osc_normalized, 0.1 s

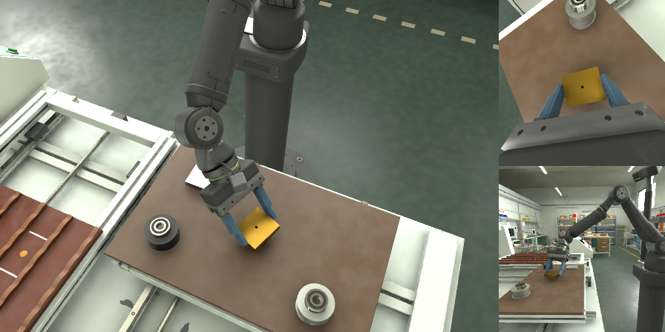R 236 -655 35, 61 -22 -76, -35 -94 0, 70. Camera 377 -1001 744, -24 54 -81, 91 41 0

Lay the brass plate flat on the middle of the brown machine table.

[-0.001, -0.002, -0.026, 0.000, 0.000, 0.000, -0.08]
